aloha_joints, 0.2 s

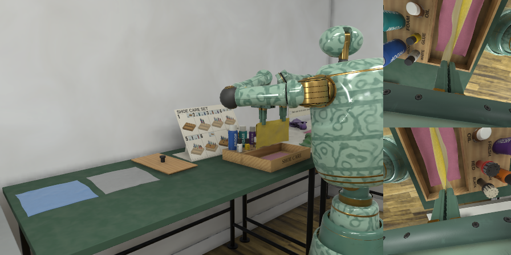R joints 99 28 -83 114 133 -119 37, 411 -77 210, 0 0 -100, 100 1 0, 2. L joints 93 28 -76 114 136 -128 42, 416 82 212, 0 0 -100, -100 0 0, 2. Torso joints 301. Base. Camera -513 1283 466, 76 -62 -18, -63 -77 -3
[1.623, 0.481, -1.325, 1.981, 2.369, -2.241, 0.724, 0.02, 1.725, 0.481, -1.447, 1.987, 2.329, -2.077, 0.638, 0.02, 0.301, 0.000, 0.000, 0.000]

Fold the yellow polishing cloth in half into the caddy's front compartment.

[1.622, 0.483, -1.324, 1.982, 2.369, -2.240, 0.723, 0.00, 1.726, 0.478, -1.448, 1.985, 2.330, -2.077, 0.638, 0.00, 0.301, 0.000, -0.007, 0.001]
